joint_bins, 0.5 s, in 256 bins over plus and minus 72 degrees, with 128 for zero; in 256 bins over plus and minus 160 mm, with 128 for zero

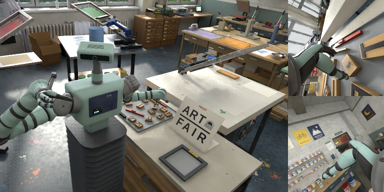R joints 30 82 29 132 65 -83 147, 394 -346 678, 88 48 3, 44 -82 35, 81, tips 13 -10 103, 18 89 104, 3 90 105. L joints -38 19 63 100 39 -122 102, -162 655 62, -30 -16 -94, 69 -72 -9, 73, tips 13 4 104, 18 -82 105, 3 -82 105. Torso joints 360. Base. Camera 1043 -560 1083, -65 58 -49, 63 77 9

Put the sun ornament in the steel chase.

128 128 128 128 128 128 128 255 128 128 128 128 128 128 128 128 128 130 128 128 128 127 126 130 232 128 128 128 128 128 128 128 128 128 128 128 128 128
